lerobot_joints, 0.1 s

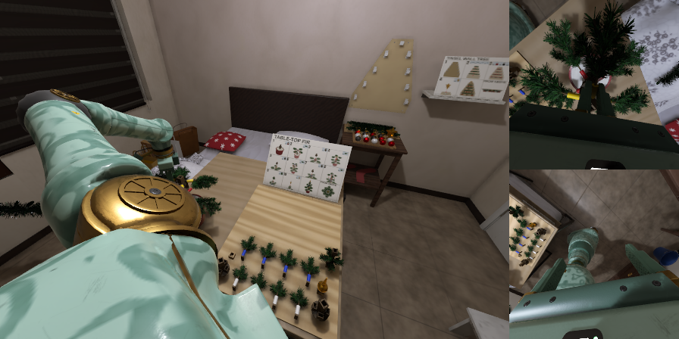R joints 126 55 -91 118 -107 131 -160, 338 -235 544, 0 0 -100, 0 -100 0, 110. L joints 62 115 -99 78 129 -69 148, 91 739 257, -5 3 -100, 13 99 2, 10. Torso joints 457. Base. Head 59 36. Camera 77 75 730, 42 69 -59, 85 -52 0
{"right_j1.pos": 125.9, "right_j2.pos": 54.9, "right_j3.pos": -90.7, "right_j4.pos": 118.3, "right_j5.pos": -107.2, "right_j6.pos": 130.6, "right_j7.pos": -160.5, "right_grip.pos": 100, "left_j1.pos": 62.2, "left_j2.pos": 114.9, "left_j3.pos": -98.9, "left_j4.pos": 77.6, "left_j5.pos": 128.5, "left_j6.pos": -69.5, "left_j7.pos": 148.4, "left_grip.pos": 9, "t1.pos": 457.4, "forward.pos": 0.0, "left.pos": 0.0, "turn_left.pos": 0.0, "pan.pos": 58.7, "tilt.pos": 36.1}

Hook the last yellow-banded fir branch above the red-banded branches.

{"right_j1.pos": 125.8, "right_j2.pos": 54.8, "right_j3.pos": -90.7, "right_j4.pos": 118.2, "right_j5.pos": -107.2, "right_j6.pos": 130.6, "right_j7.pos": -160.4, "right_grip.pos": 100, "left_j1.pos": 64.1, "left_j2.pos": 113.7, "left_j3.pos": -101.8, "left_j4.pos": 76.6, "left_j5.pos": 127.8, "left_j6.pos": -67.9, "left_j7.pos": 147.6, "left_grip.pos": 0, "t1.pos": 457.7, "forward.pos": 0.0, "left.pos": 0.0, "turn_left.pos": 0.0, "pan.pos": 58.7, "tilt.pos": 36.1}
